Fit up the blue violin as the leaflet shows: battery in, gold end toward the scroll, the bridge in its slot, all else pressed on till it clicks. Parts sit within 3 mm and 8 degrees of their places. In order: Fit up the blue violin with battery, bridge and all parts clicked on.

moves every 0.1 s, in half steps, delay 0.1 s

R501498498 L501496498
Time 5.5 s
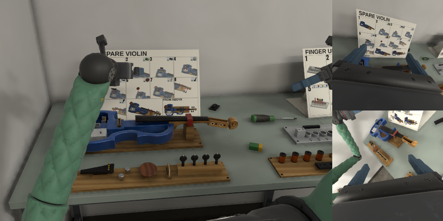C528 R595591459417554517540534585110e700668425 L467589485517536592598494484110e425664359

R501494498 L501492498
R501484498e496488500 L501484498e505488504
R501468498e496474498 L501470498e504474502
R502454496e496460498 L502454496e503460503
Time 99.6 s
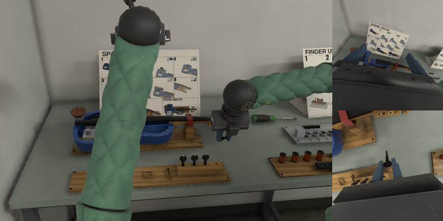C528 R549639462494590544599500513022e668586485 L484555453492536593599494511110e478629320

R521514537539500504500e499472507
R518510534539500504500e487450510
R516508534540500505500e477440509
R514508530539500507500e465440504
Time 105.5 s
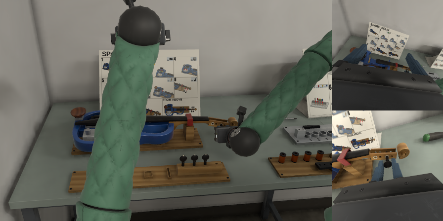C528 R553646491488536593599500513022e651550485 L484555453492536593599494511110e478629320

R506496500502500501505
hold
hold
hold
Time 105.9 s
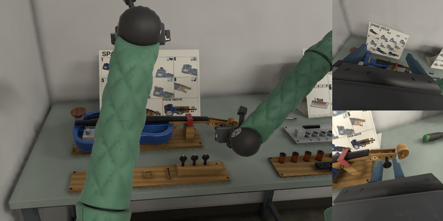C528 R554646491487535593599500513027e651550486 L484555453492536593599494511110e478629320

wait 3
R501498498
R500496497
hold
hold
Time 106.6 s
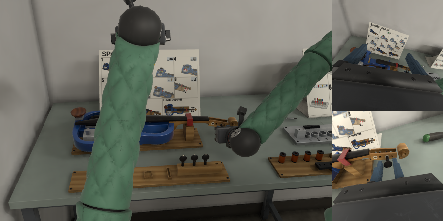C528 R553646491488535593599500513027e651550485 L484555453492536593599494511110e478630320

R503498500
R504498498
R504492485496500499500
R506486468488500498500
R505484454477500496500e509492502 Le502502504
R504486446467500496500e513494503
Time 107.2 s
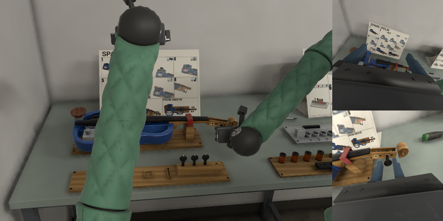C528 R554645488488539591599500513027e651550486 L484555453492536593599494511110e478629320

R499486433463500495500e515496504
R498488422461500496500e509508502
R494490408461500496500e500512500
R492488396460502495500e490516497 Le503504505
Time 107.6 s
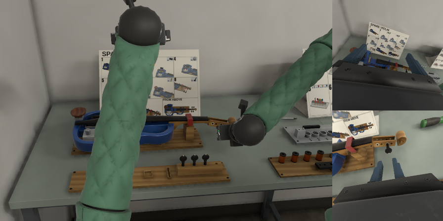C528 R553643475489560579599500513027e655548487 L484555453492536593599494511110e478630320

R490490394460500495500e484522497
R489490399461500496500e487524497
R488492409461500496500e487528497 Le503502505
R488494422461500493500e490532497
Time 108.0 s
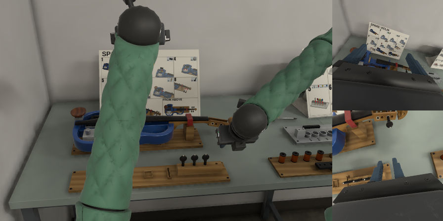C528 R551641454492580560599500513027e653550486 L484555453492536593599494511110e478629320

R485490437460500495500e498530499
R482490450460500495500e504532501
R480490465460500495500e509532502
R480490480461500496500e507530501
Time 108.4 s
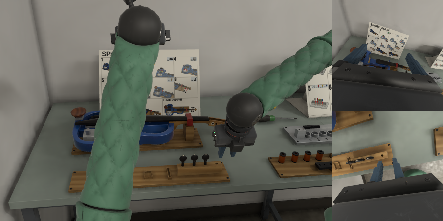C528 R547639440496593535599500513027e653555486 L484555453492536593599494511110e478629320

R479488497461500496500
R476488513461500496500
R469486534460500495500
R461484549460500495500
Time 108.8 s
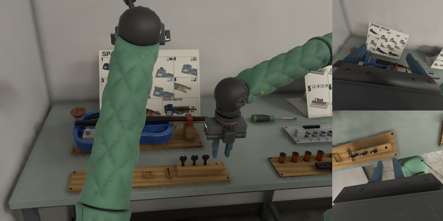C528 R542638439499600509599500513027e655560487 L484555453492536593599494511110e478630321

R463492550461500496500
R469498539463500497500
R481506523469500497500
R492506509476500498500
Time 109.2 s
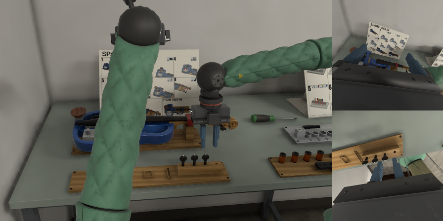C528 R535637448503598481599500513027e656568486 L484555453492536593599494511110e478630321

R498506499483500499500
R501504496490500499500
R502504494493500499500
R504504495
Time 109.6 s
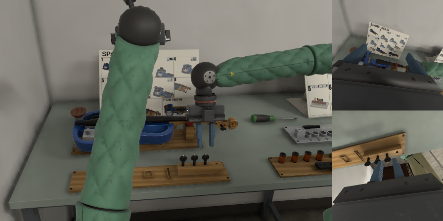C528 R533638449504595468599500513027e656573485 L484555453492536593599494511110e478630321

R503502497
R503502497
hold
hold
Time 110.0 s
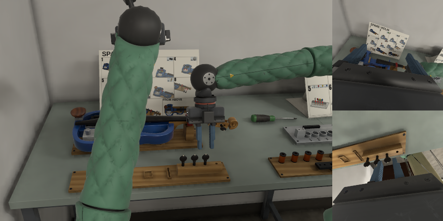C528 R533639449505594466599500513027e656574485 L484555453492536593599494511110e478630321

R503498500
hold
hold
hold
R502514491500502500500
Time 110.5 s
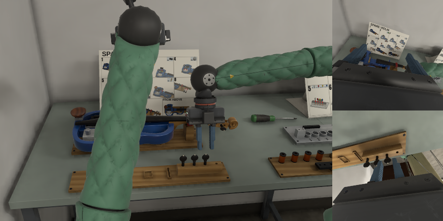C528 R533640449505594466599500513027e656574485 L484555453492536593599494511110e478630321

R502528486
R502530486
R501520490
R504514493
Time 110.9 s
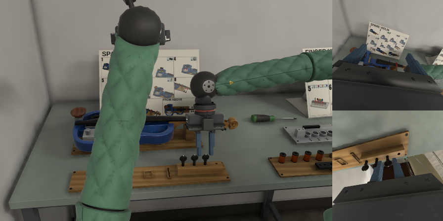C528 R533645447505594466599500512027e655577484 L484555453492536593599494511110e478630321

R504512493
R504506495499500502500
hold
hold
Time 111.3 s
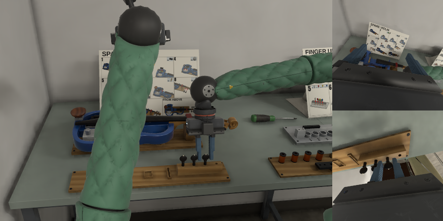C528 R533648445504594466599500513027e655579484 L484555453492536593599494511110e478630321

hold
R503496500500500500473
hold
hold
hold
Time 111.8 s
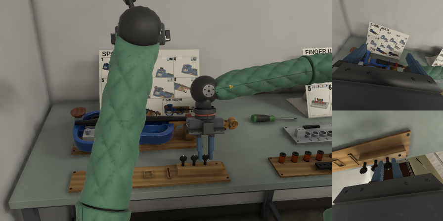C528 R533647445504594465599500513022e655579484 L484555453492536593599494511110e478630321

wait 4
R501474498
R503452500
R502444501504500501500
R504456501512500502500
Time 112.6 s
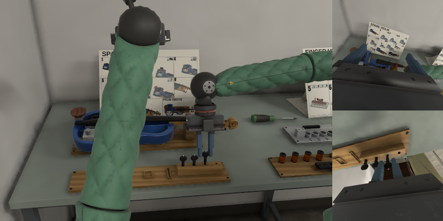C528 R533643446504594466599500512022e655577484 L484555453492536593599494511110e478630321

R503468505523500504500
R504478511533500504500
R507486514537500503500
R509488518539500504500
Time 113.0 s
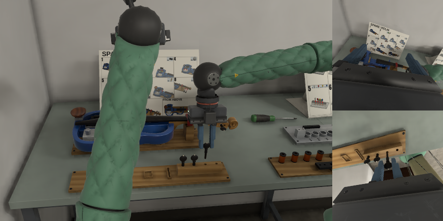C528 R533637447502598479599500512022e655569486 L484555453492536593599494511110e478630321

R512494523539500504500
R515496526540500505500
R517496530540500505500
R518500531539500507500e493466499
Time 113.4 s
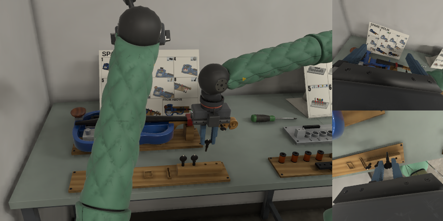C528 R535636452499600507599500512022e654559486 L484555453492536593599494511110e478630321

R520502535540500505500
R523506538539500504500
R526510540539500504500
R528510542540500505500
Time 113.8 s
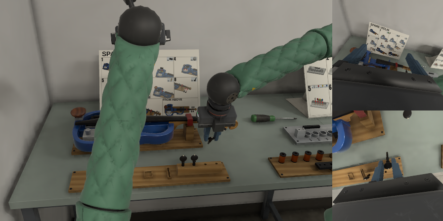C528 R538637459496594534599500512022e654552486 L484555453492536593599494511110e478630321

R524508539540500505500
R523508538539500504500
R520508535539500504500
R518506534540500505500e477496493
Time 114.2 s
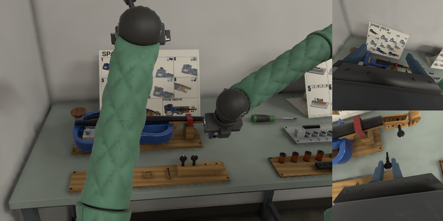C528 R543639467493581558599500512022e654550486 L484555453492536593599494511110e478630321

R515504531540500505500e471500491
R512502529540500505500e465502489
R509504526539500504500e465510489
R508500525537500505500e462508486 Le503502505
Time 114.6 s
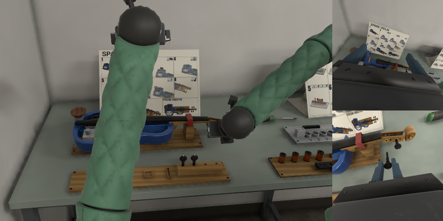C528 R546641474490561578599500513022e649548485 L484555453492536593599494511110e478630320

R506500521533500504500
R504498514529500503500
R504500508521500503500
R503500505514500502500
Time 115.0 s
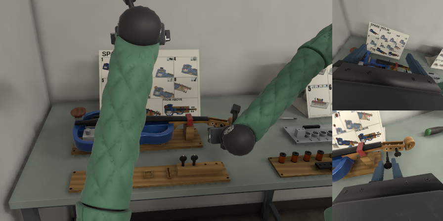C528 R546641479489541591599500513022e643549483 L484555453492536593599494511110e478629320

R504502508
R501502508502500501500
R502502507
R502502504
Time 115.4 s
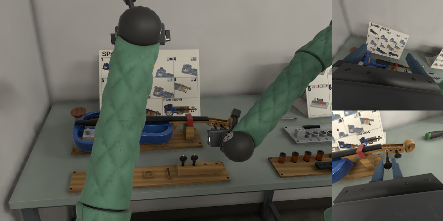C528 R546642480488535593599500513022e641550482 L484555453492536593599494511110e478629320

R503500503
R502498501
hold
R503498500
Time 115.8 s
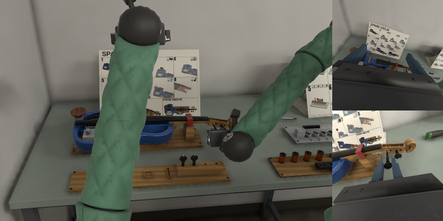C528 R546643481488535593599500513022e642550482 L484555453492536593599494511110e478629320

hold
R503498500
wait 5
R503498503
R502498507500496500500
R502496510
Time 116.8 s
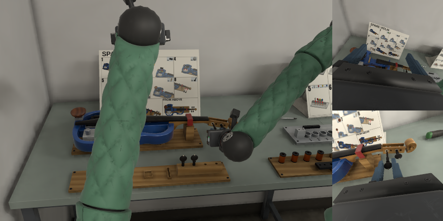C528 R546643482488535593599500513022e642550482 L484555453492536593599494511110e478629320

R501496511500496500500
R501496511
R501498511
R502498510
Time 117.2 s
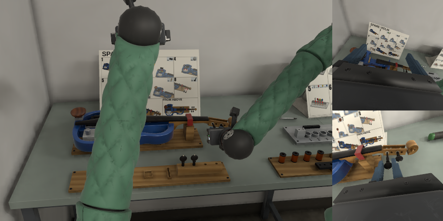C528 R546643484486535593599500515022e643549483 L484555453492536593599494511110e478629320

R502498510
R501496511e494502498
R501496511e494502498
R501496514e494506498
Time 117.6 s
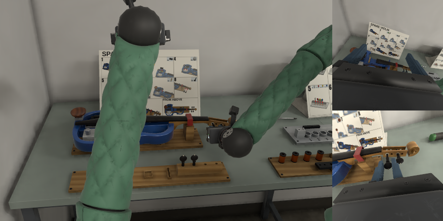C528 R545643486486535593599500515022e644549483 L484555453492536593599494511110e478630320

R501496514e500508500
R501496514e497506503
R501498514e494508498
R501498517
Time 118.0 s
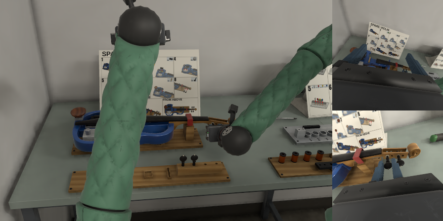C528 R545643489486535592599500515022e644548483 L484554453492536593599494511110e478629320

R501500517
R500496518
R501496517
R503496500
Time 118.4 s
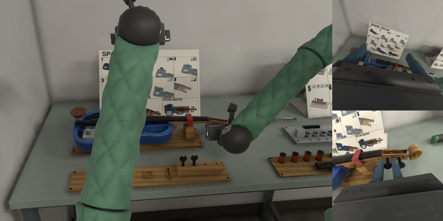C528 R545643490486536592599500515022e645548483 L484555453492536593599494511110e478629320

hold
hold
hold
hold
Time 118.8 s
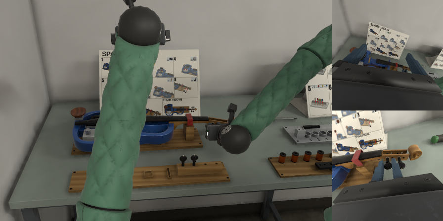C528 R545643491486535593599500515022e645548483 L484555453492536593599494511110e478630321

hold
R504498498500500500514
R504498498500500500505
hold
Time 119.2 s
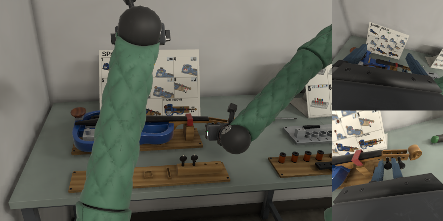C528 R545643491485535593599500516030e645548483 L484555453492536593599494511110e478630320

R507498498500502500500
hold
hold
hold
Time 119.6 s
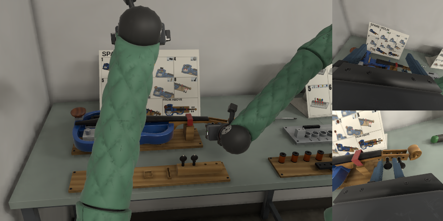C528 R545643490486535593599500515027e645548483 L484555453492536593599494511110e478630320

hold
R503490471
R505482441
R500482411e460508485
R491486393497502500500e443512475
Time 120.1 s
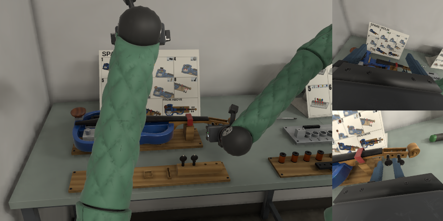C528 R545642485486535593599500515027e644548483 L484555453492536593599494511110e478630320

R485492385e415490461
R482498382e405490454
R477494388500502500500e398476444
R477500386e405498442
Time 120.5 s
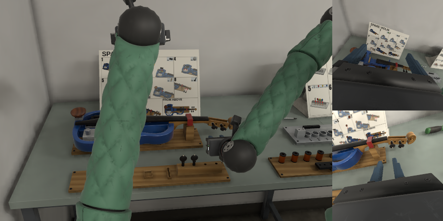C528 R542640463486536592599500515027e629546476 L484554453492536593599494511110e478629320

R467494391e403494436 Le503502505
R459500400498502499500e408496435
R446494425e418498438
R446506452497502500500e445522456
